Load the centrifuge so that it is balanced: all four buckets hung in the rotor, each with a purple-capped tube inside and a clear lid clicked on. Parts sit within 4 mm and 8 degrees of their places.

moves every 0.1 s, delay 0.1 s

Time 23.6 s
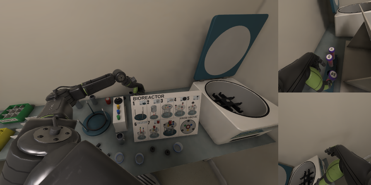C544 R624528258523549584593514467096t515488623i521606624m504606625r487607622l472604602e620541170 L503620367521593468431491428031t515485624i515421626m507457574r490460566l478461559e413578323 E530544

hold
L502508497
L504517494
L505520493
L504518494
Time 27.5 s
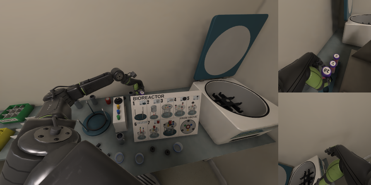C544 R624528258523549584593514467096t515488623i521606624m504606625r487607622l472604602e620541170 L505614371536588469445493417016t515476624i515435625m507455563r490458556l478458551e410576322 E530544

L481478532498478485500
L481479531499479485500
L482481529499481486500
L484485526500484488500
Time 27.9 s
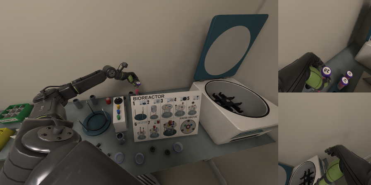C544 R624528258523549584593514467096t515488623i521606624m504606625r487607622l472604602e620541170 L497603387566574484477499403016t515476624i515435625m507455563r490458556l478458551e405574319 E530544

L488490520500489491500
L493495511500494496500
L498497503500498499500
L500499500
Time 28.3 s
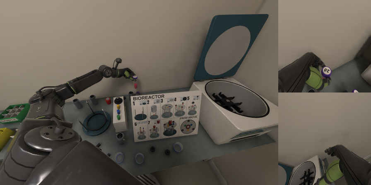C544 R624528258523549584593514467096t515488623i521606624m504606625r487607622l472604602e620541170 L493599397576564496494500400016t515476624i515435625m507455563r490458556l478458551e404573317 E530544

L500499499
L498499498
L488501495501500501500
L477505492501500502500
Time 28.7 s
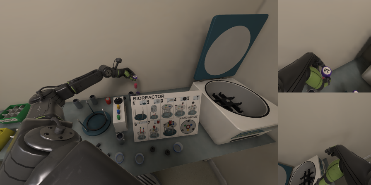C544 R624528258523549584593514467096t515488623i521606624m504606625r487607622l472604602e620541170 L493599397576564496494500400016t515476624i515435625m507455563r490458556l478458551e403573317 E530544

L476512491501500502500
L480519492501500502500
L489526495
L496530499e501505499
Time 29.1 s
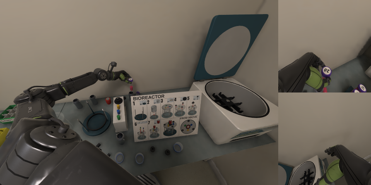C543 R624528258523549584593514467096t515488623i521606624m504606625r487607622l472604602e621541170 L483604394575567497494502400016t515476624i515435625m507455563r490458556l478458551e397569313 E530544

L500532500
L501531500
L500531499
L500528499
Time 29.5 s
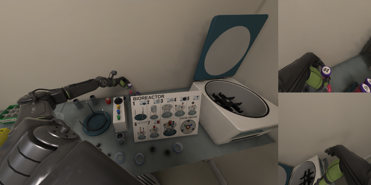C544 R624528258523549584593514467096t515488623i521606624m504606625r487607622l472604602e621541170 L482618393574567497494501400014t515474623i515436625m507455563r490458556l478458551e398573312 E530544

L500522500
L499516500
L499508499
hold
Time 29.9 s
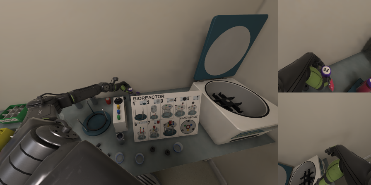C544 R624528258523549584593514467096t515488623i521606624m504606625r487607622l472604602e621541170 L482628393574567496494501400013t515474623i515436625m507455563r490458556l478458551e401579312 E530544

hold
L500497500t501492499i501507499r500499500
L500497500t500497500i500503500
Lt500501500i500499500r500501500
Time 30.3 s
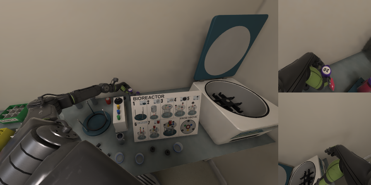C544 R624528258523549584593514467096t515488623i521606624m504606625r487607622l472604602e621541170 L482629393574567497494501400014t515474623i515436625m507455563r490458556l478458551e401579312 E530544

L500498499t500503500i500497500r500501500
Lt500505500i500496500
Lt500511500i500487500m500501505r500500503l500501504
Li500489500m500502507r500501504l500501503
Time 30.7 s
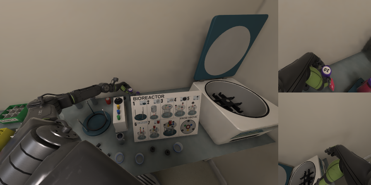C544 R624528258523549584593514467096t515488623i521606624m504606625r487607622l472604602e621541170 L482629393574567497494501400018t515477624i515432625m507455563r490458556l478458551e401579312 E530544

Lt500505500m499501508r500501507l501502506
Lm499500506l500501503
L500497499m500499504r500500504l500500503
L500486499r500500502l500500502
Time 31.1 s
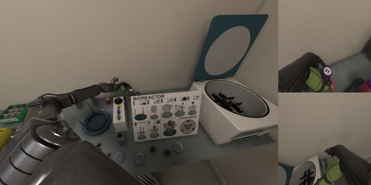C544 R624528258523549584593514467096t515488623i521606624m504606625r487607622l472604602e621541170 L482629393574567497494501400031t515486624i515422625m506457571r490460563l478461557e401579312 E530544

L503474498500501501500r500500502
L512472496500505503500m500500501
L523478491500509506500l501500501
L536485486501514508500
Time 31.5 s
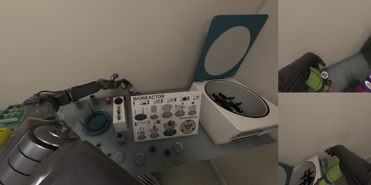C544 R624528258523549584593514467096t515488623i521606624m504606625r487607622l472604602e621541170 L485620393573568494491501400032t515486624i515422625m507456574r490460565l478461558e400575313 E530544

L544490482502517509500
L547493478502518509500
L545494477502518508500
L537495481502515506500
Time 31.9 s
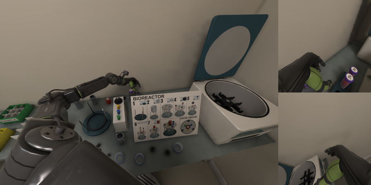C544 R624528258523549584593514467096t515488623i521606624m504606625r487607622l472604602e620541170 L501616385560577480468501405031t515486624i515422625m506456574r490460566l479461559e409579319 E530544

L527495486502511505500
L514496493502505503500
L504498497
hold
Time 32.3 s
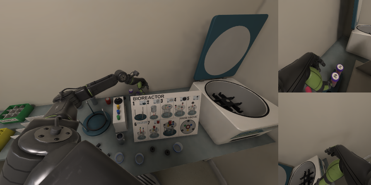C544 R624528258523549584593514467096t515488623i521606624m504606625r487607622l472604602e620541170 L513615379551582473453500412031t515486624i515422625m506456574r490460566l479461559e417582324 E530544

hold
L504510494
L510521489
L514526487e506510499
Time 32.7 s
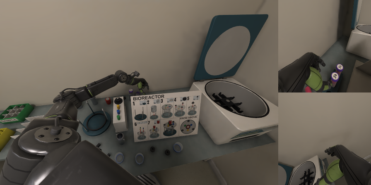C544 R624528258523549584593514467096t515488623i521606624m504606625r487607622l472604602e620541170 L514617378550582474453500412031t515485624i515422625m506456574r490460566l479461559e417583324 E530544

L515523490
L512518492
L508512494
hold
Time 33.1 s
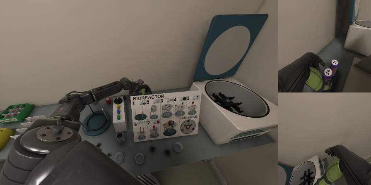C544 R624528258523549584593514467096t515488623i521606624m504606625r487607622l472604602e620540170 L520626374550582473453500412031t515485624i515422625m506456574r490459566l479461559e420587324 E530544

L500500499
hold
hold
L499500500499501500500t500495500i500505500
hold
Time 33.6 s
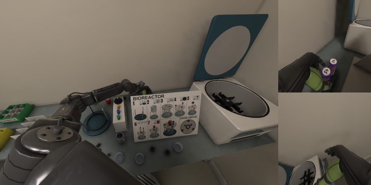C544 R624528258523549584593514467096t515488623i521606624m504606625r487607622l472604602e620541170 L521628374551582474453500412031t515485624i515422625m506456574r490459566l479461559e421588324 E530544

Lt500495500i500505500
Lt500496500i500505500
Li500505500
Lt500497500i500505500
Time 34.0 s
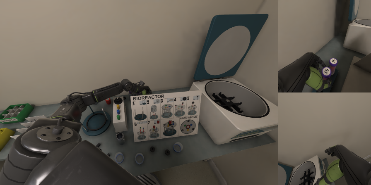C544 R624528258523549584593514467096t515488623i521606624m504606625r487607622l472604602e620541170 L521628374550582472453499412024t515481624i515427625m506456574r490460566l479461559e421588324 E530544

Lt500497500i500505500
L499496499t500497500i500505500
L499483499t501500500i500501500
L498468499501499499500t501495499i501505498m500500499r500500499
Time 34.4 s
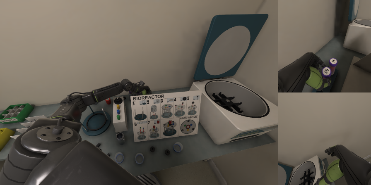C544 R624528258523549584593514467096t515488623i521606624m504606625r487607622l472604602e620541170 L521628373550582472453499412019t515478624i515432626m506456574r490460566l479461559e421588324 E530544

L493462499501495500500t501490498i501509497m500500497r500500497l500500497
L489463500500490500500t501488498i502511497
L492459502499485500500i501510498m500500497r500500497
L498452503499482500500i501511498m500500497r500500497l501499498
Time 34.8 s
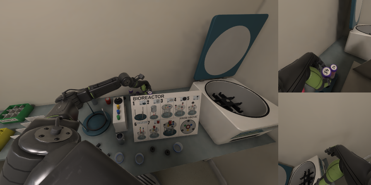C544 R624528258523549584593514467096t515488623i521606624m504606625r487607622l472604602e620541170 L519614374552582477460500408017t515477624i515433625m507456572r490460563l479460557e417583324 E530544

L501448503500479500500m500500497l501499498
L502450501500478500500m500500497r500500497l501499498
L502459499499480500500i502511497m500500497l500500498
L501469499500485500500t500489498m500500497r500499497l500500498
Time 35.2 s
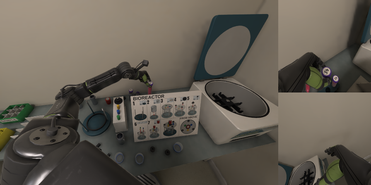C544 R624528258523549584593514467096t515488623i521606624m504606625r487607622l472604602e620541170 L519593376557582494489500401017t515477624i515433625m507456568r490460560l479459554e420578328 E530544

L500483499500492500500
Lm500500497r500499498l500499498
hold
hold
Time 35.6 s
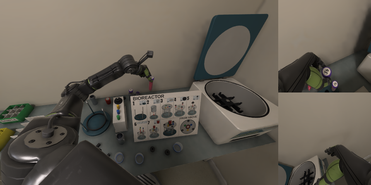C544 R624528258523549584593514467096t515488623i521606624m504606625r487607622l472604602e620541170 L519585376558582502504500400017t515477624i516434625m507456565r490459558l479459553e425577331 E530544

L499499499t501488497m500499499r499499499
hold
L500500499
hold
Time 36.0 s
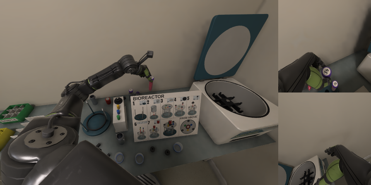C544 R624528258523549584593514467096t515488623i521606624m504606625r487607622l472604602e620541170 L519585376557582502503500400017t515477624i515433625m507455563r490458556l478458551e425577331 E530544

hold
hold
B500501504
B502504515
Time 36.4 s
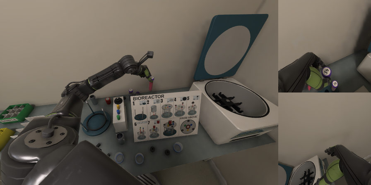C544 R624528258523549584593514467096t515488623i521606624m504606625r487607622l472604602e620541170 L520585376557582502503500400017t515477624i515433625m507455563r490458556l478458551e425577331 E530544

B504509530
B505514545
B506518557
B507520566
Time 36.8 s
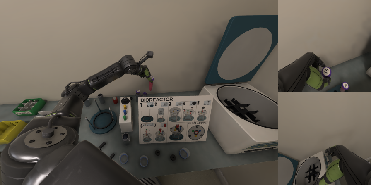C543 R624528258522549584593515467096t515488623i521606624m504606625r487607622l472604602e618540167 L519585377557582502503500400017t515477624i515433625m507455563r490458556l478458551e427577332 E530544

B507521571
L499498498 B507521571
B507520566
B506517558
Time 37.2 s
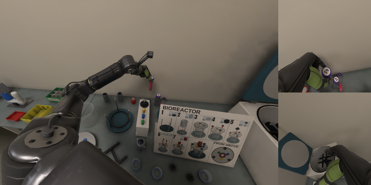C544 R624528258523549584593514467096t515488623i521606624m504606625r487607622l472604602e619541165 L519585376558582502503500400017t515477624i515433625m507455563r490458556l478458551e428577331 E530544

B505514547
B503509532
B502505517
hold
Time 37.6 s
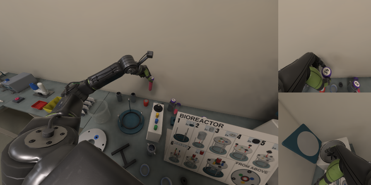C544 R624528258523549584593514467096t515488623i521606624m504606625r487607622l472604602e621541169 L519585376558582501503500400017t515477624i515433625m507455563r490458556l478458551e425577330 E530544

hold
hold
hold
hold
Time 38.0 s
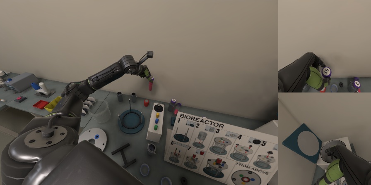C543 R624528258523549584593515467096t515488623i521606624m504606625r487607622l472604602e620541170 L519585376557582502503500400017t515477624i515433625m507455563r490458556l478458551e424577331 E530544

hold
hold
Lt502489498r500499499
hold
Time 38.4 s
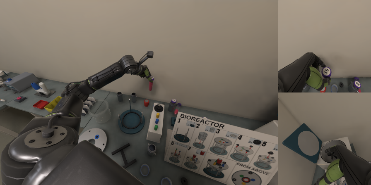C544 R624528258523549584593514467096t515488623i521606624m504606625r487607622l472604602e620541170 L520585376557582502503500400017t515477624i515433625m507455563r490458556l478458551e425577331 E530544

hold
L490501502500496500500
L476504507500490500500
L462506511500484500500
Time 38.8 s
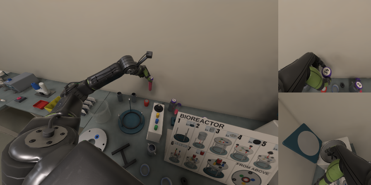C544 R624528258523549584593515467096t515488623i521606624m504606625r487607622l472604602e620541170 L517586377557582504507500400018t516477624i515434625m507455563r490457556l478458551e424577330 E530544

L454508513500480500500
L450510515500478500500
L449510516500478500500
L449510516500478500500
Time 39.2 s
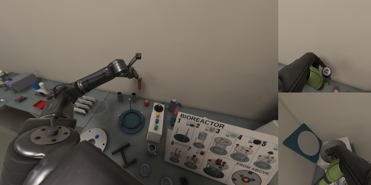C544 R624528258523549584593514467096t515488623i521606624m504606625r487607622l472604602e620541170 L497590384554582521536500407017t516477624i515434625m507455563r490457556l478458551e414575325 E530544

L450510515500477500500e480489488
L450510516500477500500
L450510516500477500500
L450510516499478500500
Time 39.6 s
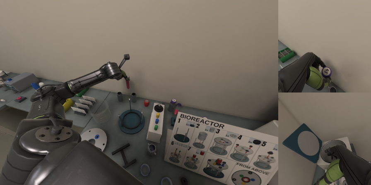C544 R624528258523549584593514467096t515488623i521606624m504606625r487607622l472604602e620541170 L475595392544582538565500424017t516477624i515434625m507455563r490457556l478458551e405572319 E530544

L451509516499478501500
L458508513500481501500
L467506510500485500500
L480503506500490500500
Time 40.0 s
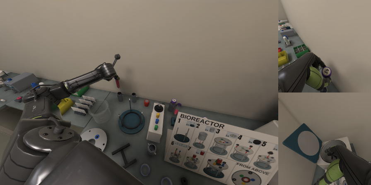C544 R624528258523549584593514467096t515488623i521606624m504606625r487607622l472604602e621541170 L455599398531582549585500447017t516477624i515434625m507455563r490457556l478458551e401570316 E530544

L492501502
L499499500
hold
hold
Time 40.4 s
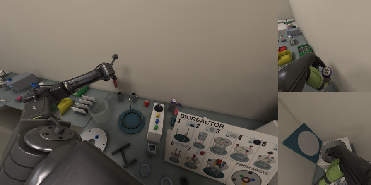C544 R624528258523549584593514467096t515488623i521606624m504606625r487607622l472604602e620541170 L451600400527582550588500452017t516477624i515434625m507455563r490457556l478458551e401570316 E530544

hold
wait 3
L510501487
L518506477499500501500
L517517478
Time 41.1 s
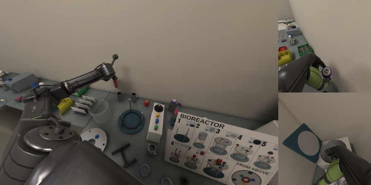C544 R624528258523549584593514467096t515488623i521606624m504606625r487607622l472604602e621541170 L453600398527582550588500452017t516477624i515434625m507455563r490457556l478458551e401570316 E530544

L511526486e503508500
L505534492499500500500t500488497
L502535497
L500537499
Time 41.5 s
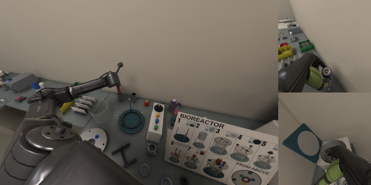C544 R624528258523549584593514467096t515488623i521606624m504606625r487607622l472604602e620540170 L458610391527583550588500452017t516477624i515434625m507455563r490457556l478458551e403574316 E530544

L499535500
L500528500
L500520499
L500510499
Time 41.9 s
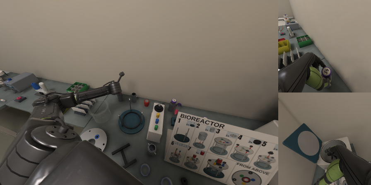C544 R624528258523549584593514467096t515488623i521606624m504606625r487607622l472604602e620540170 L458625391527583549588500452017t515477624i515433625m507455563r490457556l478458551e404580315 E530544

hold
hold
hold
Lt501492499i501508498
L500498500t500497500i500503500
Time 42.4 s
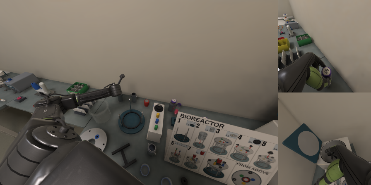C543 R624528258523549584593514467096t515488623i521606624m504606625r487607622l472604602e620540170 L458628391527583549588500452017t515476624i516433625m507455563r490457556l478458551e404581315 E530544

Lt500501500i500499500
Lt500503500i500497500
Lt500505500i500495500
Lt500509500i500489500m500501505r500502504l500501502
